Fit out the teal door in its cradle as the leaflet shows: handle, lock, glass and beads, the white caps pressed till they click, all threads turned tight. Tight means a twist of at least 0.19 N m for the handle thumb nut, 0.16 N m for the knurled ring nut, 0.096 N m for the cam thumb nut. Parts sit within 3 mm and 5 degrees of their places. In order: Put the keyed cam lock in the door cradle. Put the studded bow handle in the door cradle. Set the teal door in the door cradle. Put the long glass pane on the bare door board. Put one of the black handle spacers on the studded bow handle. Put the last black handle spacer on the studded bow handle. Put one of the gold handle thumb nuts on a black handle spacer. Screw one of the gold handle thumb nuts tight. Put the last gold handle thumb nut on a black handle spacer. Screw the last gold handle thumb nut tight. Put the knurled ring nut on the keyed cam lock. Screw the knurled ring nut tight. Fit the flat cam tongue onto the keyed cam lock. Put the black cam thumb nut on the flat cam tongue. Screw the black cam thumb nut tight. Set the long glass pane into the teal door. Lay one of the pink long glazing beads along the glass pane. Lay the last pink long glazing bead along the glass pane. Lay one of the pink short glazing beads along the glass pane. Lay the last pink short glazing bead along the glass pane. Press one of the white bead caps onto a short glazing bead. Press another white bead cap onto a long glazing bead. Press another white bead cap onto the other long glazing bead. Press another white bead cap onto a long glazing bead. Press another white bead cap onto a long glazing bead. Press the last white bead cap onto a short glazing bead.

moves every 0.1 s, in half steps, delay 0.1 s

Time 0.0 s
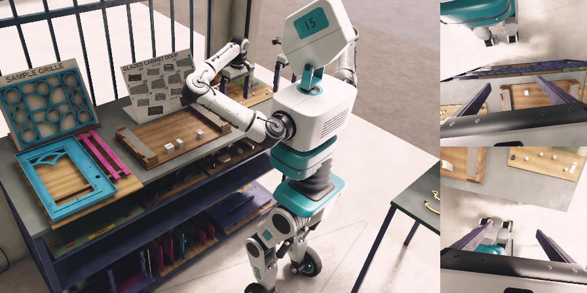C538 R582722646500600500572500569128e650667674 L521719601500600500427500431128e481667539

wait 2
R501502496496502501500
R500504488492502502500
R500506480486504501500
R502506469482506500500
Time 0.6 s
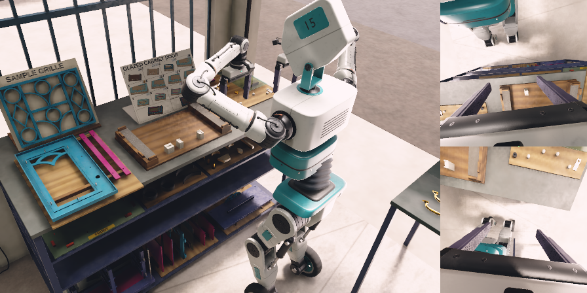C538 R582722644499600496573503568128e651668674 L521719601500600500427500431128e481667539

R500506461476508501500
R499504453470512502500e517514503
R500500447464514503500e523518502
R498494441460516504500e525524503
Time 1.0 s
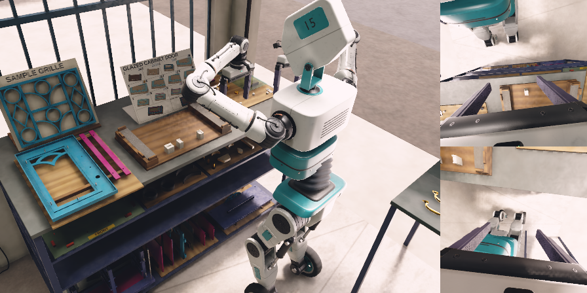C538 R582723635497597476578517560128e653671675 L521719601500600500427500431128e481667539

R494486438454520503500e523528504
R489474435447524502500e527530503
R485464436443528501500e529532500
R482452440439530500500
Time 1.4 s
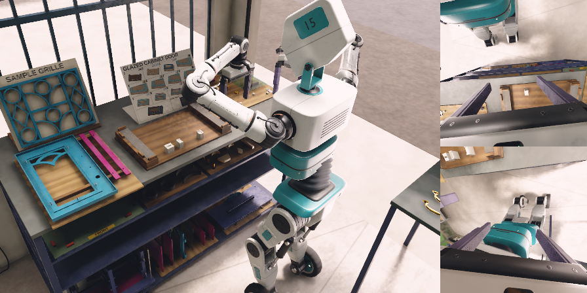C538 R580719621489582445586536537128e659676676 L521719601500600500427500431128e481667539

R475438448434534497500
R468424464432538495500
R460412482427542494500
R454404505423544493500e544536487
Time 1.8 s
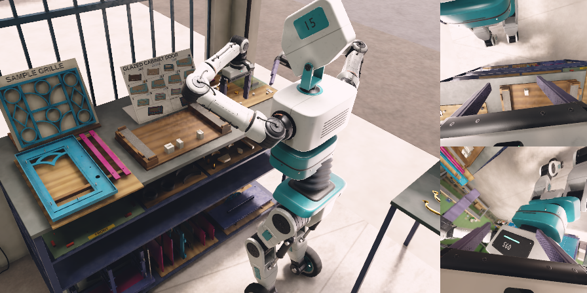C538 R574705611471548417591541492128e666685675 L520719601500600500427500431128e481667539

R451402532420548489500e547534482
R447406564416550486500e549538480
R447414594413552485500e550538476
R450430626411556483500e549534470
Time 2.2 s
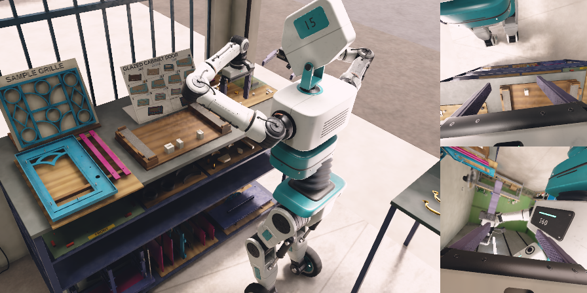C538 R563684621442499419581511442128e676692672 L521719601500600500427500431128e481667539

R455450652411558481500
R462478667414558478500
R467504664426558478500
R469522639447556478500
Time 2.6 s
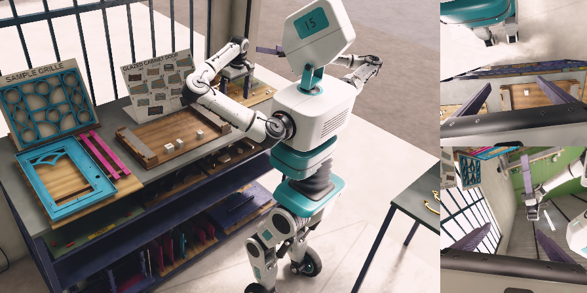C538 R554675654412471462547455424128e686699666 L521719601500600500427500431128e481667539

R469530598471548475500
R467530558493538473500
R467522527509532472500
R471516508521526471500
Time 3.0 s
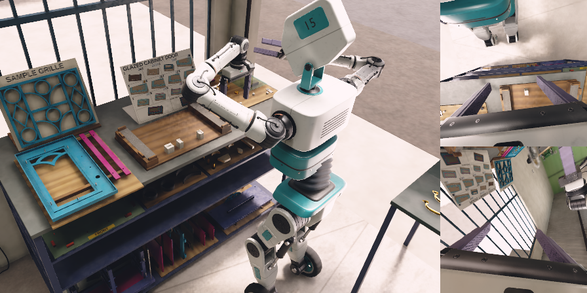C538 R546682673401485498511436424128e688700664 L521719601500600500427500431128e481667539

R480516500525524471500e479490518
R491522504520522467500e479494518
R508534519505526466500e484496511
R530548539485532468500e496498503
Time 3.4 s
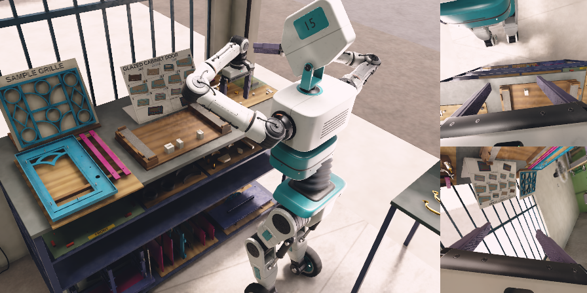C538 R543686674401507516483449416128e683698667 L520719601500600500427500431128e481667539

R559568560459542469500
R593594577431556473500
R620608578413568481500
R631610565408574490500
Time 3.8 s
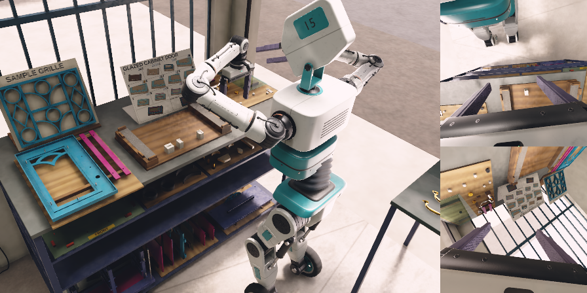C538 R559703688416538539446430453128e686698665 L520719601500600500427500431128e481667539

R634604547413576495500
R632592529420576498500e542500455 Le500500502
R629582511426574498500e537492452
R624574498434574497500e534492456
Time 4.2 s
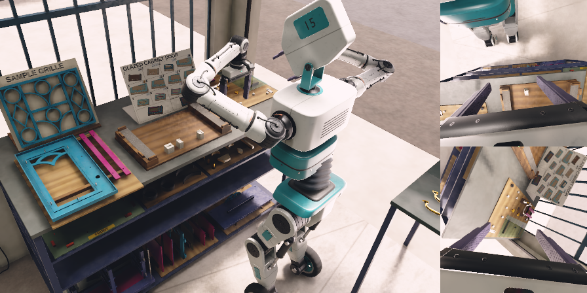C538 R587724696443569545441428535128e696700656 L521719601500600500427500431128e481667539

R618562487440574498500e528492458
R612554478446572496500e528490458
R608544470452570495500e521490461
R599534464456566495500e517486464
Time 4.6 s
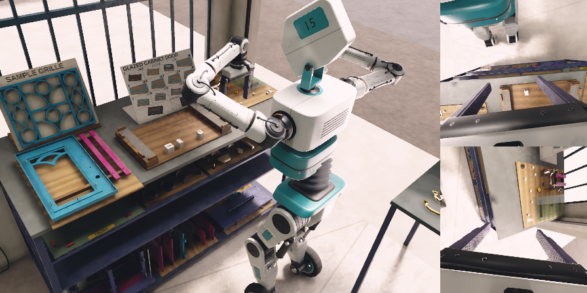C538 R613737693466587535474455586128e703698645 L521719601500600500427500431128e481667539

R592528461460562494500e515484464
R584522459466560493500e512482467
R575516458470554492500
R565508458474548491500
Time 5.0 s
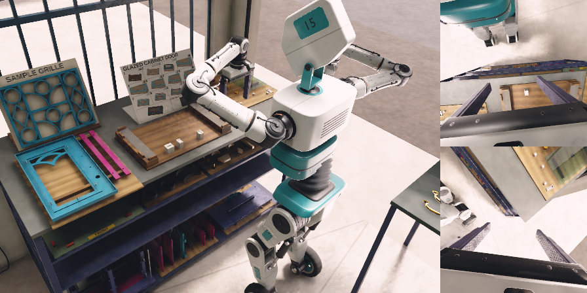C538 R632743684483596521516482597128e708694636 L521719601500600500427500431128e481667539

R557504460478544490500
R550502464480540490500
R542500467482534491500
R535500473486528493500
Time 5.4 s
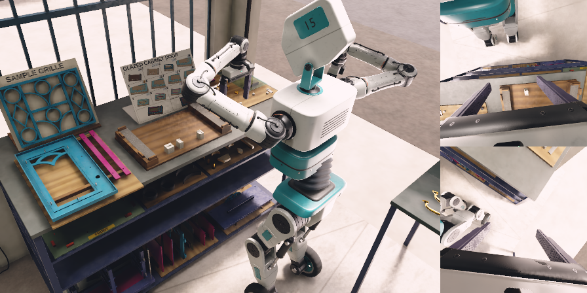C538 R644744675494600508546495589128e710691630 L521719601500600500427500431128e481667539

R530498476489524494500
R523498481491518496500
R514498487495512495500
R509498492497508496500
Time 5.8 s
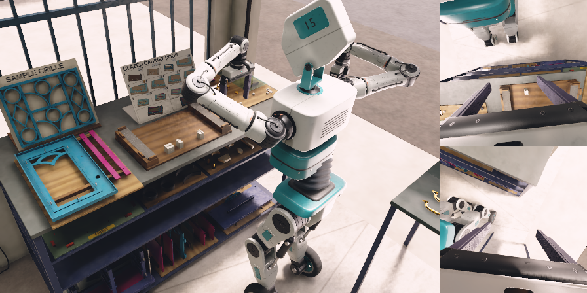C538 R650743670499600501560500580128e711689627 L521719601500600500427500431128e481667539

hold
hold
hold
B500500501
B500500508
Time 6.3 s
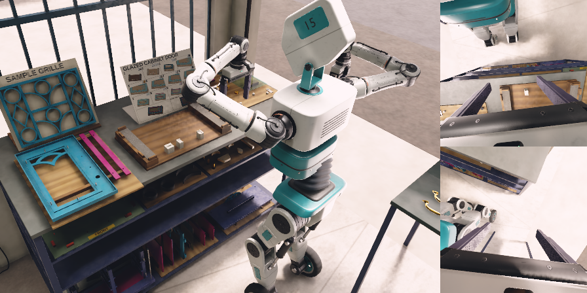C538 R651743670500600500562500578128e711689626 L521719601500600500427500431128e481667539

B499500519
B499500532
L500500498 B499500543
R498500500 B498500553
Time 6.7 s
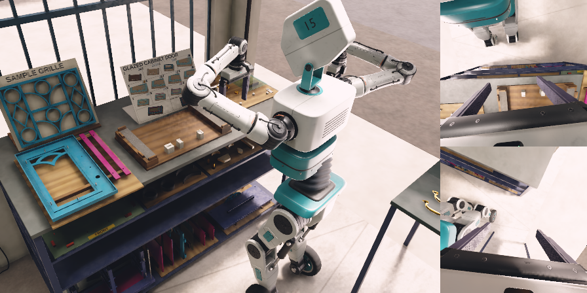C538 R645743672500600500558500582128e707689632 L518719596500600500431500427128e482667532

B497500561
L500500498 B497500568
B498500573
R498500500 B498500576
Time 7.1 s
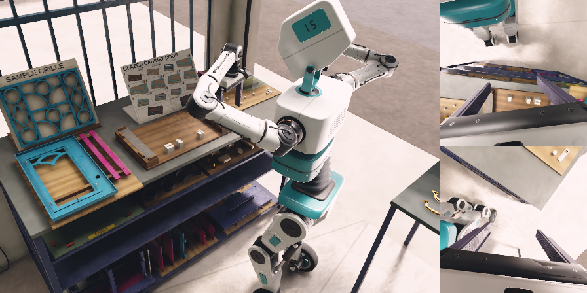C538 R623743677500600500542500591128e692689649 L513719579500600500446500416128e489667510

B498499576
B497499575
B497500572
B498500567
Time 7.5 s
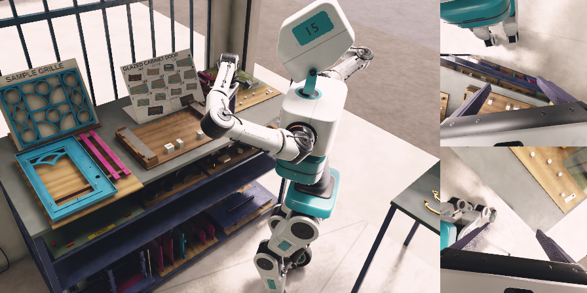C538 R595743678500600500520500598128e668689667 L510719558500600500466500406128e503667485

B498500560
B498500551
R502500500 B499500541
R502500500 B499500531
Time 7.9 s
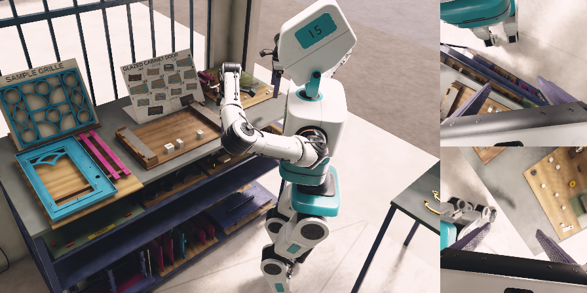C538 R573743674500600500501500600128e647689677 L512719540500600500484500401128e519667467

B499500519
R502500502 L500500502 B501500508
B511500507
L498500502 B526500516
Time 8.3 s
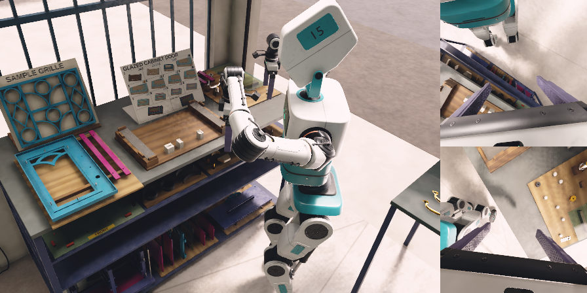C538 R566743672500600500495500600128e639689679 L514719534500600500491500400128e525667461

B541501526
B549502531
B549502530
L502500498 B540501525
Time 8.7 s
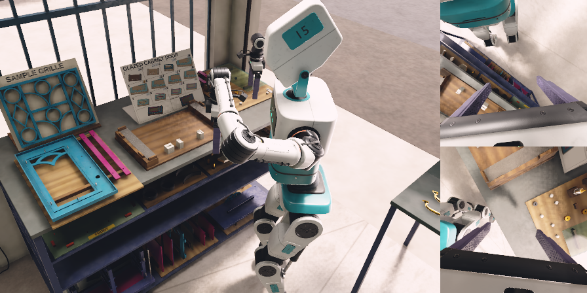C538 R542743670500600500488500599128e616689682 L499719529500600500497500400128e515667457

B526500516
L504498501
hold
hold
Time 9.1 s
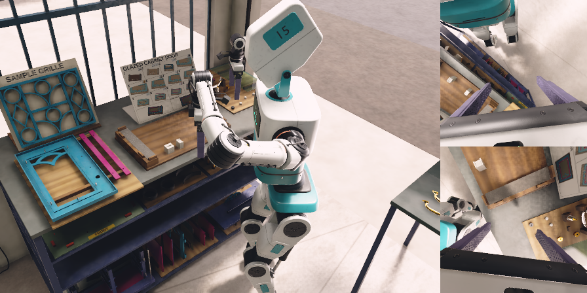C538 R523743667500600500483500599128e596689683 L487719524501600500503500400128e508667454

hold
hold
hold
hold
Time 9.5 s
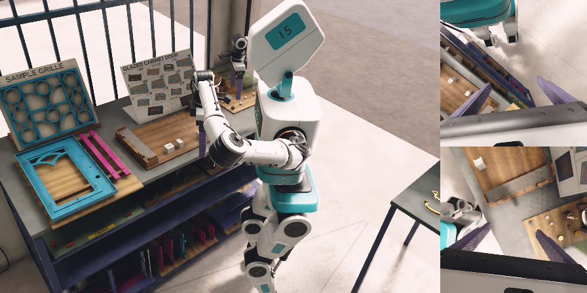C538 R525743668500600500483500599128e597689683 L489719525500600500503500400128e509667454

R492506522500510500460 L508508478500492500500
R483512546500522500460 L515518452500484500500
R475518566500534500460 L524524426500476500500
R465522582500542500460 L531530410500470500500
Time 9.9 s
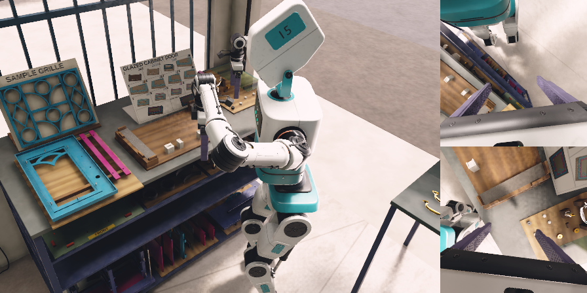C538 R523744673500600500491500600113e596688683 L490721520500600500508500400128e511669449

R462526597500548500460 L533536400500466500500
R460528604502552502460e460506516 L536538393500464498500
R458528606502552502460e455516519 L537536391500462498500
R456528607502552502466e449512518 L537536391498462498500
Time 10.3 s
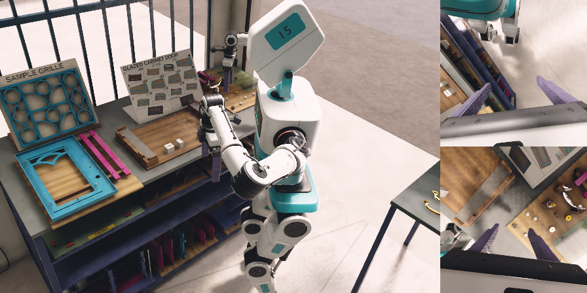C538 R515750693500600499526501597071e589688686 L498728498500600501533501406128e527678431

R458528606502554500500e440514518 L537536391498464498500
R460528604504552499500 L535538389498464498500
R464528593504546501500 L535538389498464498500
R468528576502540502500 L535536391498464498500
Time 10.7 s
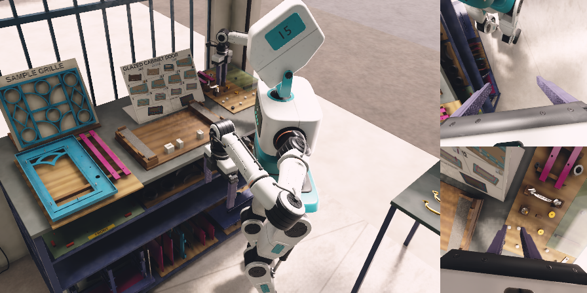C538 R506756715500600499561500579037e576692690 L506736475500600501558501419128e551692418

R481530547502526502500 L533532402498466500500
R490532520502512502500 L528528415498472500500
R497520507 L522522434498480498500
L513514454498486498500
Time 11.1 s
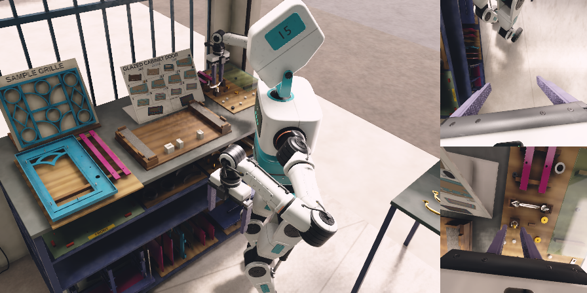C538 R501763726500600499576501565037e568695691 L513744453499600501576501435128e573703416

L505506476498492500500
hold
hold
hold
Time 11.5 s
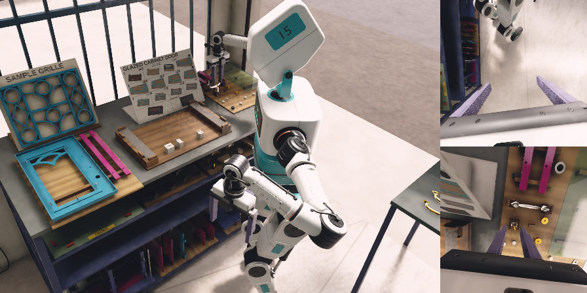C538 R501764726500600500576500565037e568695691 L515746447500600501581501441128e579705417

hold
R500514500
R502528500500500498500
R502536500
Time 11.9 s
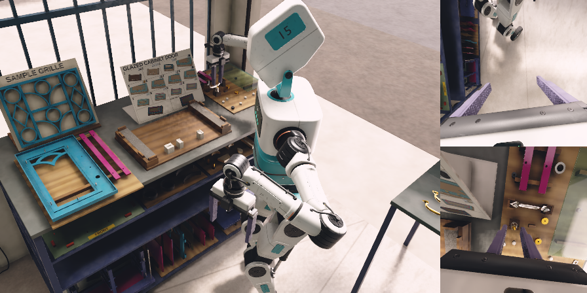C538 R501765726499600500576500565037e568695691 L515746447500600500580500441128e578705417

R500536502
R502530500
R500524500
hold
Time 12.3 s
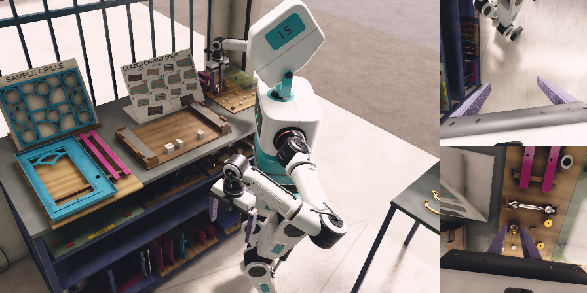C538 R502772726500600500576500565037e567696691 L515746447500600500580500441128e578705417

R500504500
hold
R500500500500500500463
hold
hold
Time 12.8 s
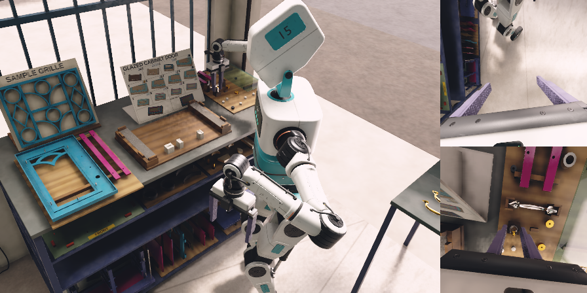C538 R502774727500600500576500565037e567696692 L515746447500600500580500441128e578705417

hold
hold
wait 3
R497476495
R495450485
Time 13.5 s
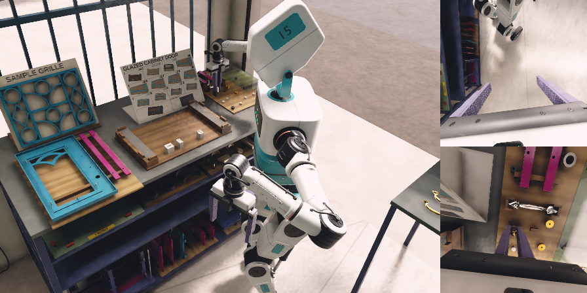C538 R502774727500600500576500565017e567696692 L515746447500600500580500441128e578705417

R488426470
R483416455
R472426430
R464446409
